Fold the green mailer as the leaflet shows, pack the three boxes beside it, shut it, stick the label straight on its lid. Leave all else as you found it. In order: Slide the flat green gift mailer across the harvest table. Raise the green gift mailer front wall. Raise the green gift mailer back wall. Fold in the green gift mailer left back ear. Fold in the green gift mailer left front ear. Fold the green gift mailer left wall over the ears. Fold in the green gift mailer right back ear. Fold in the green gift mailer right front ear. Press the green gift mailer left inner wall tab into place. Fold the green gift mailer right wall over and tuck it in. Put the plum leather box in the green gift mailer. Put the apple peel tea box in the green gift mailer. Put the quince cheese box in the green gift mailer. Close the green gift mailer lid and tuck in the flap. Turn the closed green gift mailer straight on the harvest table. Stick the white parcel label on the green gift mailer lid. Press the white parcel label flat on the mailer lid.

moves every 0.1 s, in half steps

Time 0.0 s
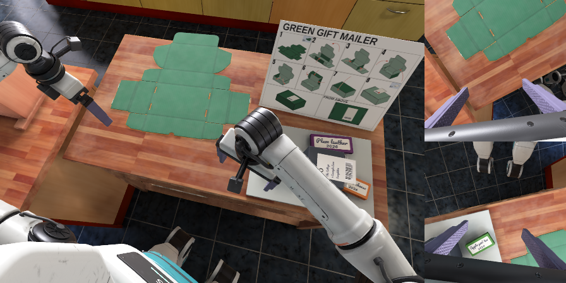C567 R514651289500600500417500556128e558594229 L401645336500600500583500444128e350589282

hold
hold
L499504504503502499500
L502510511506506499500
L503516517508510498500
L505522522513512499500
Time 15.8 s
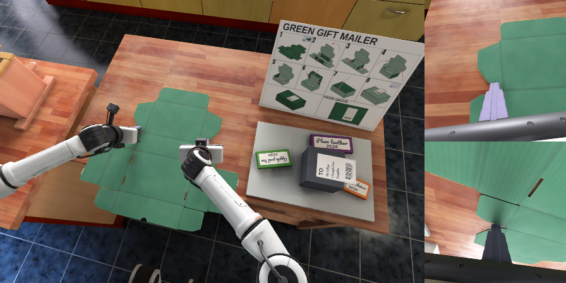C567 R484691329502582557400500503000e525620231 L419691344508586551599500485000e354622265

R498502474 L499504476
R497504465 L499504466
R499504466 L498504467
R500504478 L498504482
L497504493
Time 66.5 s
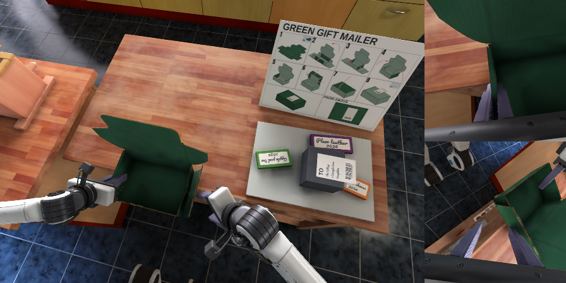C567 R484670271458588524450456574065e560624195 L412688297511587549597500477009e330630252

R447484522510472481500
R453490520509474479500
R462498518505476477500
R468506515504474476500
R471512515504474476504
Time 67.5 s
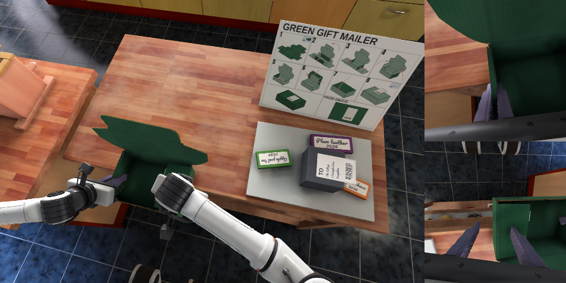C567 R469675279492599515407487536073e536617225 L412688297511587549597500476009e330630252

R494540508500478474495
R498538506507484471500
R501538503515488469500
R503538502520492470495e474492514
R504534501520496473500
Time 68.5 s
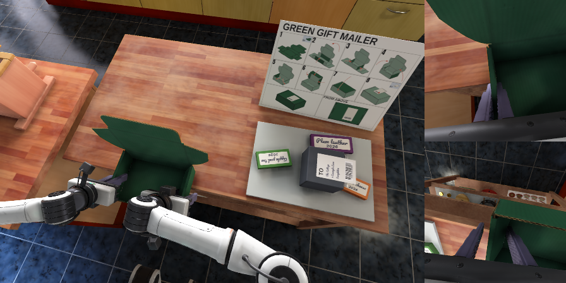C567 R468687281520593530404513523049e524616232 L412688297511587549597500477009e330630253

hold
R501500498500500500495
hold
R503500499498500499495
hold
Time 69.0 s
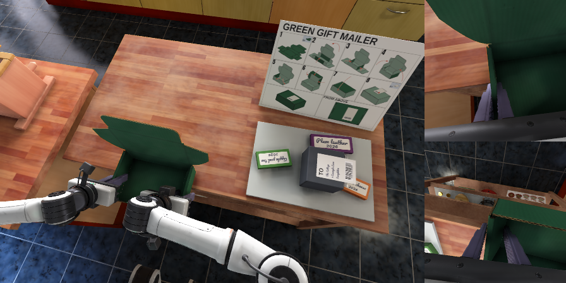C567 R468687280520593530404513523039e524616232 L412688297512587548597500477009e330630253

R504500501501500498495
hold
R506500499499502497495
hold
R506502499499500497495
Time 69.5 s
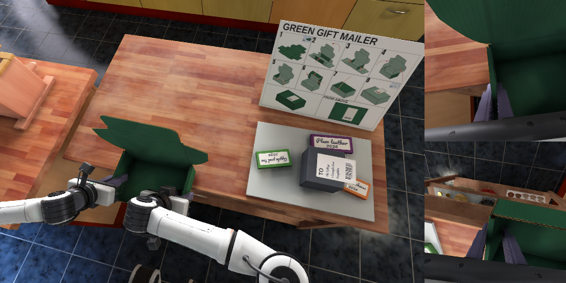C567 R468686281519593531404512523029e524616232 L412688297512587549597500477009e330630253

hold
R506502499498500496495
hold
R503502499499502497495
hold
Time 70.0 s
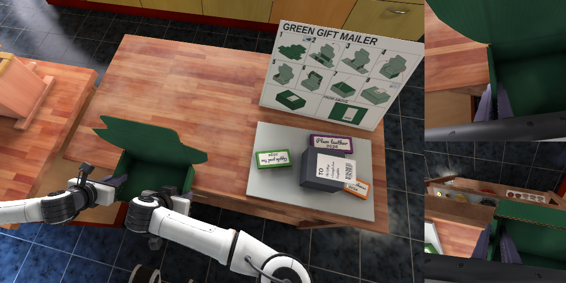C567 R468687281519593531404512524021e525616231 L412688297512587548597500477009e330630252

R501502498498500496495
R501500498
R498500499501500496495
hold
R498502499499500497495
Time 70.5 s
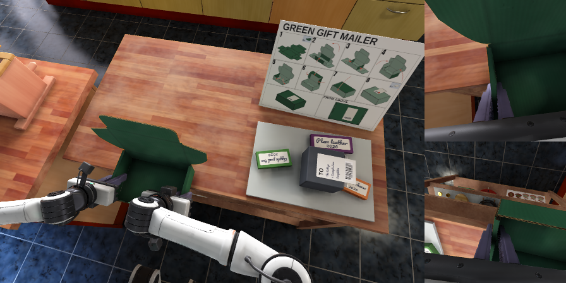C567 R468686280519593531403512523014e525616231 L411688297511587549597501477009e330630252

hold
R500502500499500494496
R500502500499500494504
hold
hold
hold
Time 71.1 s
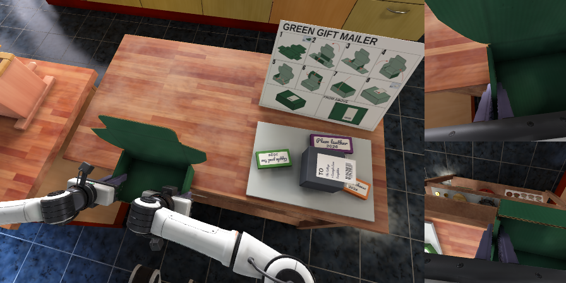C567 R468686281517594531403510523013e526616231 L411688297511587549597500477009e329630252

R501504498
hold
hold
L504496498500500500523
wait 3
R501504498497502491504
hold
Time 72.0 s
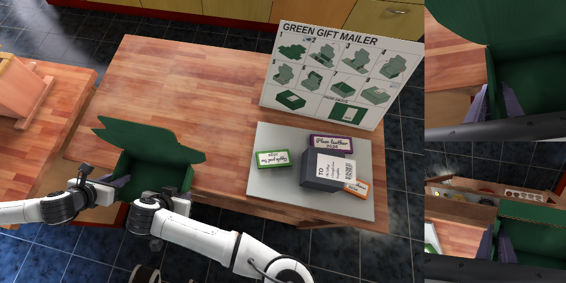C567 R468686280517593532403509524012e526616231 L412687297512586549597500477032e330630252

L498480499
R506506499497500491500 L499438497
L505412496498498499500
L516414494494498494500
R506502499497500498500 L539438495490498486495
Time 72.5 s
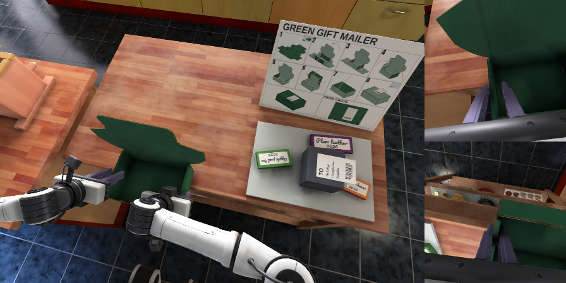C567 R468686281516593532403509523012e526616231 L413671296513587547597498478032e331624254

R506494499501500510500 L565472495487496477500
R519492493501502513504 L583494495483494472500
R539492488501502510504 L585500494481494471500
R549494484 L585498494481494471495
R554496480 L585498494482494469500
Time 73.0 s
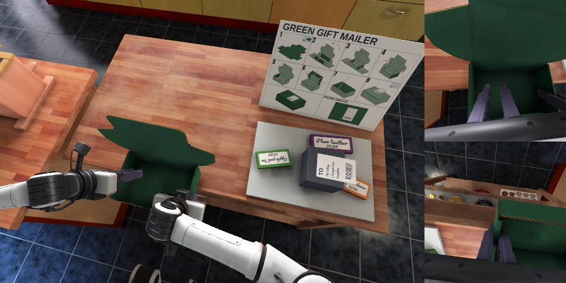C567 R475684278508594533403500524009e537616224 L434668294533588534594471485022e340626259

R555498482 L585500494482494469495
R555498482 L584500496482494469500
R543500485 L585498494482494469495
R521500494 L585498494482494469500
L584500493482494469497
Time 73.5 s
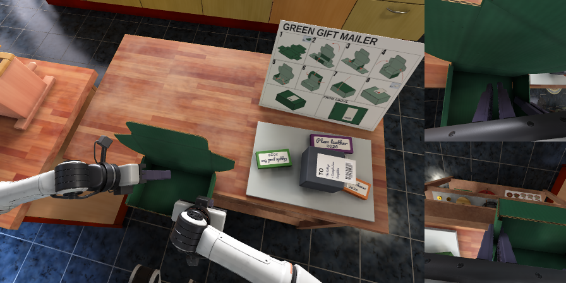C567 R487684274508594533403500524009e547616215 L458667292555581521583444498012e350633262

L584498496482494469500
L585498494484496470500
L585498494483494472500
L585498494481494471497
L585498494482494469500
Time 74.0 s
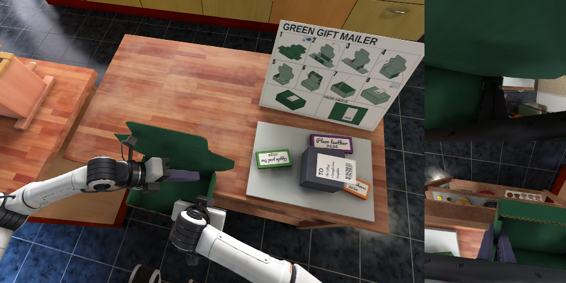C567 R487684274508594533403500524009e547616215 L482667291575565511564424515000e362642262

L564500494488496475500
L528500497
L504498501499498497500
hold
L500500500500500500500
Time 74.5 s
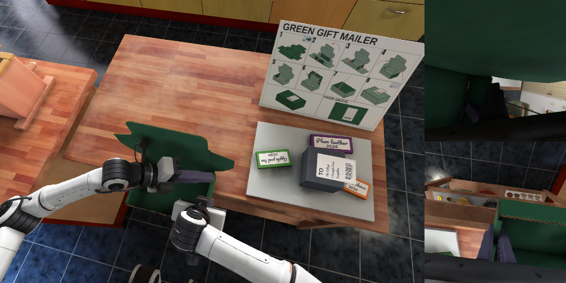C567 R487684274508594533403500524009e547616215 L490667290581558510555419521000e366647261

B504500500
B514500500
L499502502 B527500501
R501502503 B540500501
B550500501
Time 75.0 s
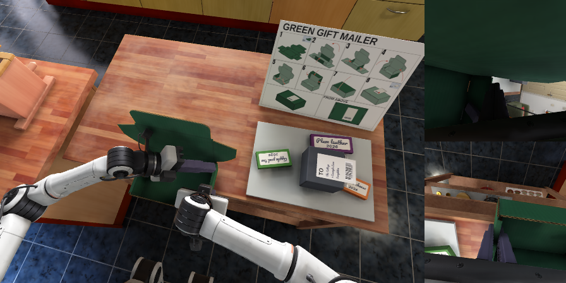C567 R489684284508594533403500524009e549616226 L492667300581557510555419521000e368647271

B557500501
B560500501
B559500501
B554500501
B545500501
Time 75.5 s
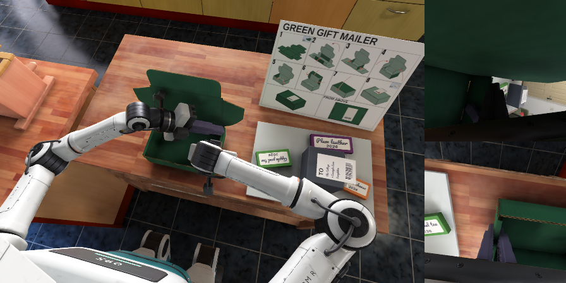C567 R496684316508594533403500524009e556616257 L499667332581558510555419521000e375647302

B534500501
R499498497 B521500501
hold
hold
hold
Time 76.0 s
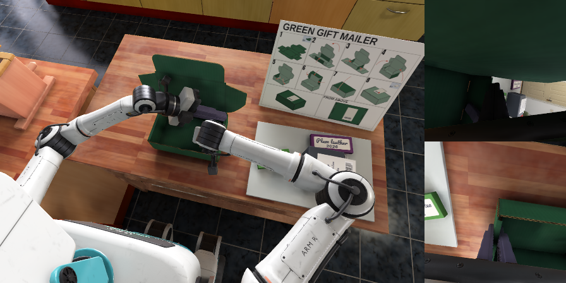C567 R498684325508594533403500523009e558616267 L501667341581558510555419521000e377647311

R500500500502500501500
hold
hold
R500500500 L500502500
R500508500 L502512504
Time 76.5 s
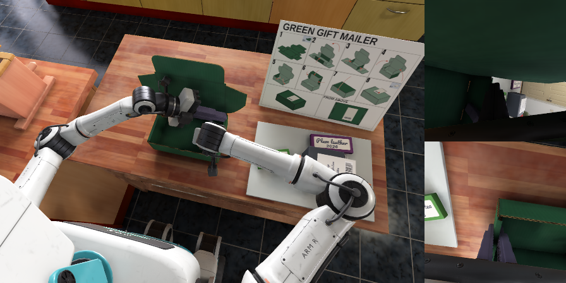C567 R498684325508594533403500523009e558616267 L501667341581557510555419521000e377647311

R500516500 L506524506
R500512500 L504526505
L502522501
R498502499 L497524501
R498506499 L494532501
